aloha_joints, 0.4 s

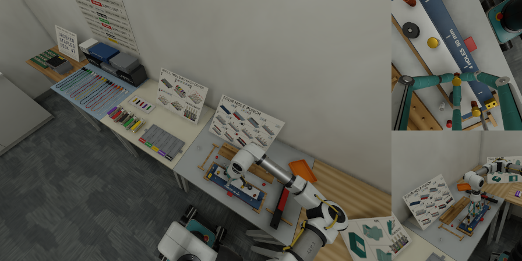R joints 84 28 -85 109 -99 93 141, 421 1 82, 0 0 -100, -49 87 0, 12, tips 0 -12 198, 10 6 198, -11 7 199. Torso joints 313. Base. Camera 93 32 1044, 45 29 -85, 54 -84 0
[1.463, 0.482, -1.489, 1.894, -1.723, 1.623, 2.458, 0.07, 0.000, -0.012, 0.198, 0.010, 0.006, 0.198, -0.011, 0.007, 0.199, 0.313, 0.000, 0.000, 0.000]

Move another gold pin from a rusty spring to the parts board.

[1.470, 0.480, -1.484, 1.894, -1.715, 1.630, 2.460, 0.00, 0.000, 0.001, 0.193, -0.010, -0.005, 0.189, 0.010, -0.006, 0.189, 0.313, 0.000, 0.000, 0.000]
